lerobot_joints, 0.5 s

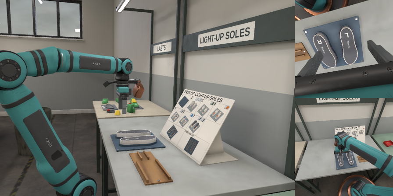R joints -13 -31 124 0 87 36, 337 63 164, 0 0 -100, 39 92 0, 110. Camera -291 -914 398, 62 77 -15, 78 -63 2
{"j1.pos": -12.9, "j2.pos": -31.0, "j3.pos": 124.1, "j4.pos": -0.1, "j5.pos": 86.7, "j6.pos": 36.1, "grip.pos": 100}

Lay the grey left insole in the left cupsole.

{"done": true}
